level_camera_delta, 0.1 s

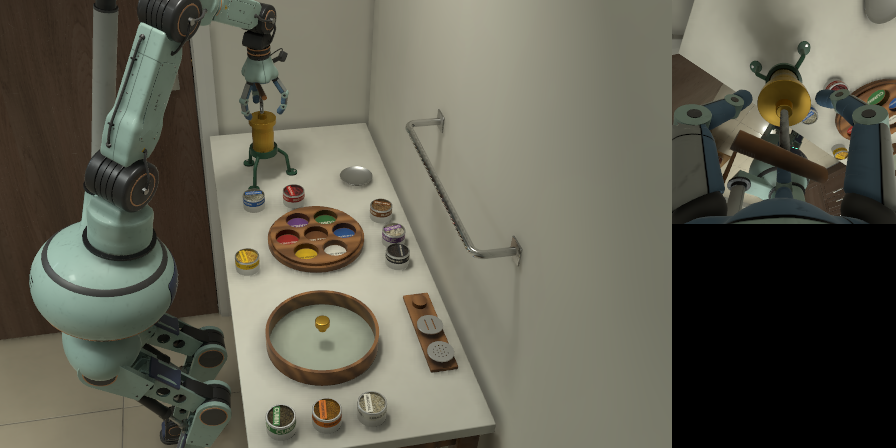R -179 1030 1798, 0 100 0, 37 0 -93, 80, tips 0 -48 146, 42 24 147, -42 24 147. Base. Camera 1247, 1 62 78, 100 -2 0

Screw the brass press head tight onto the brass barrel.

R500501500500448500501t500500500i500500499m500500500
